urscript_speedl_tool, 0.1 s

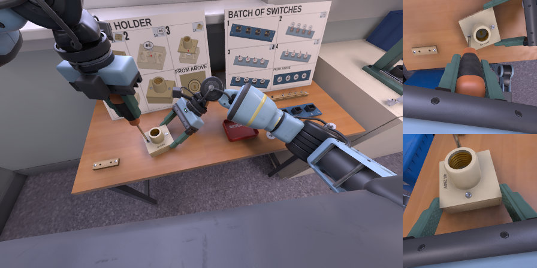R -113 399 256, -71 57 -40, -49 0 87, 86. L -173 244 221, 1 100 0, 99 -1 -11, 29. Camera 425, 0 84 54, 100 0 0

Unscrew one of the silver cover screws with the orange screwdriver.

speedl(in_tool([0.000, 0.000, 0.000, 0.00, 0.00, 0.00]), a=5) # right
rq_move(76) # right
speedl(in_tool([0.004, 0.005, 0.000, 0.00, -0.01, -2.19]), a=5) # left
rq_move(254) # left
